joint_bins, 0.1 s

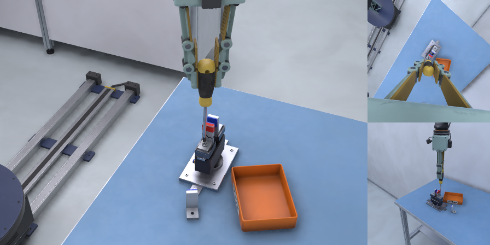R joints 2 44 73 0 63 60, 952 -34 272, 0 0 -100, 88 47 0, 30. Torso joints 166. Camera 1259 -827 881, -31 69 -65, 92 40 -1

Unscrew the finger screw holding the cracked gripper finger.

128 129 127 128 129 160 0 128
